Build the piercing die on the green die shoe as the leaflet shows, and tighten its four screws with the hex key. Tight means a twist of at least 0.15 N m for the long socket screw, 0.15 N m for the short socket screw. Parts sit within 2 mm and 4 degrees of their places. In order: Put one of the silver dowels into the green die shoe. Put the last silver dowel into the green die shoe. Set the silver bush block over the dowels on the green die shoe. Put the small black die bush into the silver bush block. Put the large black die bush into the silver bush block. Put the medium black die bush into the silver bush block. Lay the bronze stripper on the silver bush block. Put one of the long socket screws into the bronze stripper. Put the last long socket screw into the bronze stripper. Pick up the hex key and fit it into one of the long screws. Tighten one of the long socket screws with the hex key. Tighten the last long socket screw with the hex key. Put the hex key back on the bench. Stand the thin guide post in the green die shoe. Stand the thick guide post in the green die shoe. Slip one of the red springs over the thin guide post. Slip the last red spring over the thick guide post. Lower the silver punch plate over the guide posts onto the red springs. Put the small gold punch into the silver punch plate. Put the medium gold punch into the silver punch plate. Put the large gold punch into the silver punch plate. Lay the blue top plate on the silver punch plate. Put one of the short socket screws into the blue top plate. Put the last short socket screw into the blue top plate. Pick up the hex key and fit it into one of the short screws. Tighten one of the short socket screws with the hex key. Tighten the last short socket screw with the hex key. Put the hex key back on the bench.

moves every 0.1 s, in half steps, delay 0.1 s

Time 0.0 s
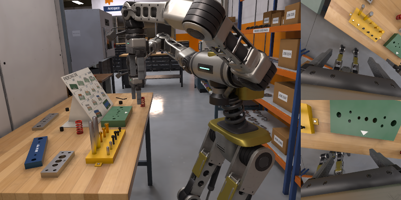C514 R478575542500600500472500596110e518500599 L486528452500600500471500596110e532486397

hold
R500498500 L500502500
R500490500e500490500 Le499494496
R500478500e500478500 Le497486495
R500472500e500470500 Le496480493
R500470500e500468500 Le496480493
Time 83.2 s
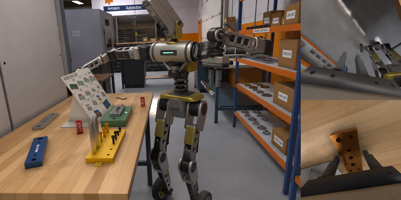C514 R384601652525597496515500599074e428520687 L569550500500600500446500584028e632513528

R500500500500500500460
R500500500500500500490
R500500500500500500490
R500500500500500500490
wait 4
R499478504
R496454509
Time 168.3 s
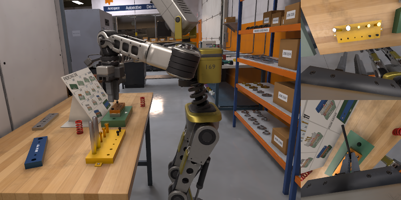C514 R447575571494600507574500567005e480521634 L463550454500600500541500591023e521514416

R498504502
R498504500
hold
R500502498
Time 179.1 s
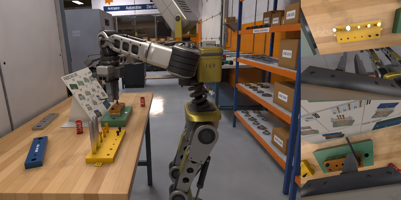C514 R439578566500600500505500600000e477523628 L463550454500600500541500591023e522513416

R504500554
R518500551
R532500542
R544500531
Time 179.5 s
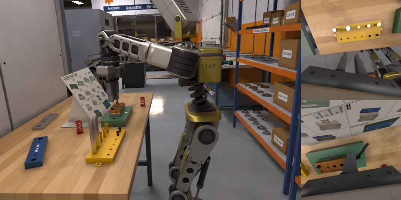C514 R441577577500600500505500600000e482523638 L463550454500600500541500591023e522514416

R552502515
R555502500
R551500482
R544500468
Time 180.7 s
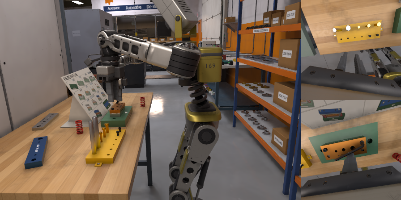C514 R451578558501600500505500600000e476523624 L463550454500600500541500591023e522513416

R433500504
R437500520
R446500532
R456500542
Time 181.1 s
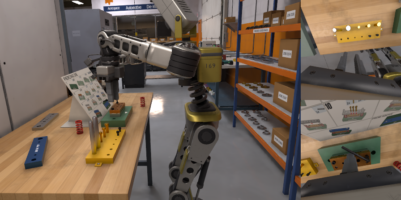C514 R437578560501600500505500600000e475523621 L463550454500600500541500591023e522513416

R470500550
R483500551
R494502548
R502502545
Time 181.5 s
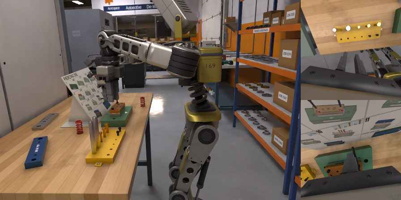C514 R432578570500600500505500600000e477523627 L463550454500600500541500591023e522513416

R507500539e514490534
R509498533e513490530
R510498525
R508500519
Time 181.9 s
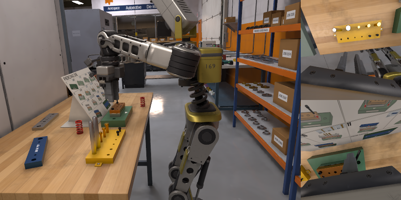C514 R433578577500600500505500600000e480522633 L463550454500600500541500591023e521514416

hold
R502500508
hold
hold
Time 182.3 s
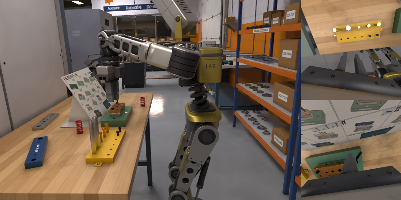C514 R434578579500600500505500600000e481522635 L463550454500600500541500591023e521514416

R494500493
R488496482
R492478481500498502500
R498460490499496506500
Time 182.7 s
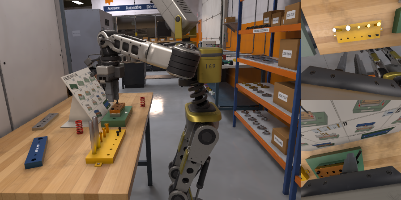C514 R433577577500600500505500600000e479522632 L463550454500600500541500591023e521514416

R508462498495490513500
R515476501490482521518
R516488500489478525500
R516496500488478527500
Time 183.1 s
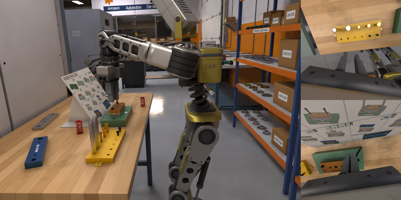C514 R435570576488599495495505600018e483520639 L463550454500600500541500591023e521514416

R518502500488476527500
R518502500488476527500
R518500498488476527500
R520502500488478527500
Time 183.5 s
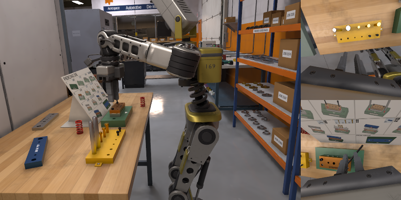C514 R438570576470594482476510596018e491523650 L463550454500600500541500591023e521514416

R520500500488478527500
R520500500488476527500
R520500500490476527500e550506540
R520500500490476527500
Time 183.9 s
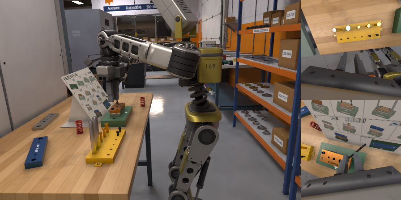C514 R443570576456584468457512590018e502526659 L463550454500600500541500591023e521514416

R520500500488476529500
R522500499488478527500
R522498499488478527500
R522500499488476527500
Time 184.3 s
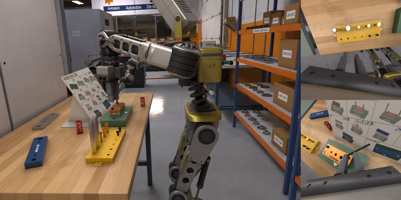C514 R447570576446570453440508580018e514528665 L463550454500600500541500591023e522513416

R520506500488478527500
R518512500489480523500
R514522499493486516500
R510528500496492511500
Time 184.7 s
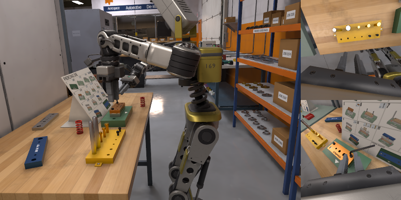C514 R452572576443555439427501569018e522530669 L463550454500600500541500591023e522513416

R506520499
hold
hold
R495502497500492500500
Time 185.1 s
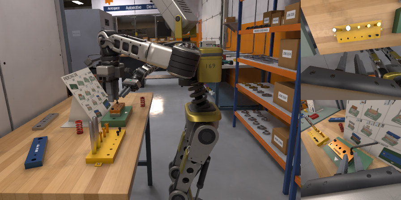C514 R453575576443552437426500567018e524531669 L463550454500600500541500591023e522513416

R493504495500484500500
R489506494500480500500
R488508492500480500500
R488510490500484500500
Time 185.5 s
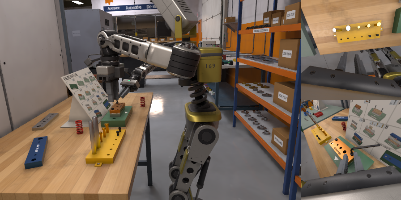C514 R451576574450552431419500558018e519527668 L463550454500600500541500591023e522513416

R487510488500488500500e467476489
R489512486
R490512484500498500500
R494510489
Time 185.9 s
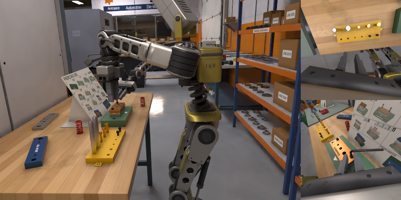C514 R449579572455552427415500552018e513525666 L463550454500600500541500591023e522513416

hold
hold
R500500500500500500482
hold
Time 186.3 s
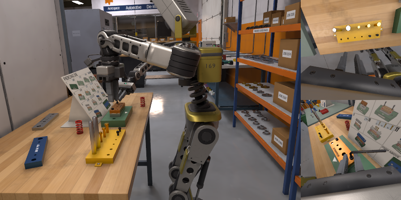C514 R448579571456552427414500552018e512525665 L463550454500600500541500591023e522513416

hold
hold
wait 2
R499478504502500500500
R499460513505502497500
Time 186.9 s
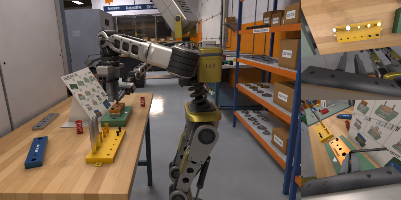C514 R448579571456552427414500552005e512524665 L463550454500600500541500591023e522513416

R498466537514504489500
R500486557521504483500
R499500570526504478500
R498508574527504476500
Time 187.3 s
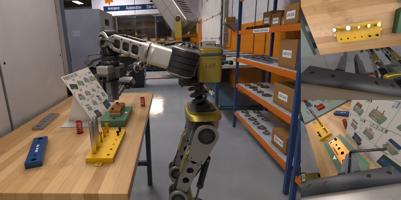C514 R448574580459564435416501554005e517518668 L463550454500600500541500591023e522513416

R498510576529504475500
R498510576530504477500e500478498
R498508576530504477500
R498510576530504477500
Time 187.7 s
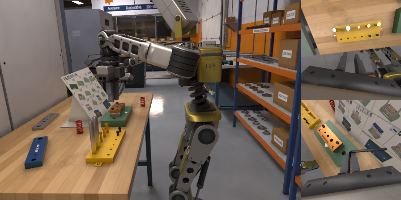C514 R447575596471583452418505557005e517514668 L463550454500600500541500591023e522513416

R499510578532506477500
R499508578532506477500
R501506578530504477500
R501506578530504477500e479482488
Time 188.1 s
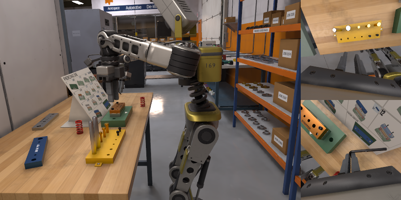C514 R448577613486595473421506561005e515512667 L463550454500600500541500591023e522513416

R499506578530506477500
R499506578530506477500
R501504578530504477500
R501504578532504477500
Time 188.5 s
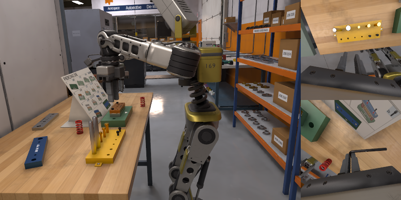C514 R448578630502600494425506565005e510509664 L463550454500600500541500591023e522513416

R501504578532506477500
R501504578529504475500e464490475
R501504578529504475500
R499504578530504477500
